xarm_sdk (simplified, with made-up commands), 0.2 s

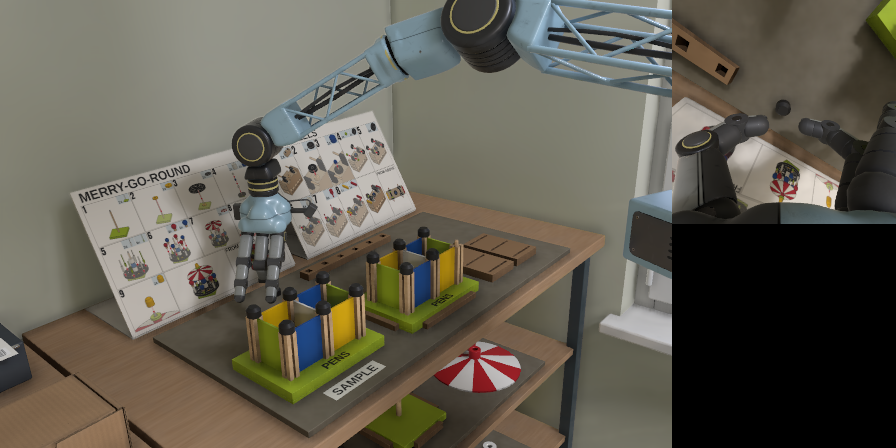R 794 510 61, 0 -1 -100, -84 54 0, 36, tips 0 -31 158, 30 124 157, 0 28 160, -30 124 157. Camera -377 848 627, 86 -36 -36, -40 -91 -5
arm.set_servo_cartesian([794.5, 510.2, 60.7, -179.8, -0.4, -122.8])
arm.set_gripper_position(201)
arm.move_thumb(0.0, -30.9, 158.0)
arm.move_index(30.3, 124.4, 157.2)
arm.move_middle(0.0, 28.5, 159.8)
arm.move_ring(-30.3, 124.3, 157.1)

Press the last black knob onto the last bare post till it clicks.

arm.set_servo_cartesian([794.9, 510.7, 56.1, -179.6, 0.1, -122.8])
arm.move_thumb(0.0, -30.5, 157.3)
arm.move_index(30.3, 124.1, 157.5)
arm.move_middle(0.0, 28.5, 159.7)
arm.move_ring(-30.3, 124.5, 157.4)
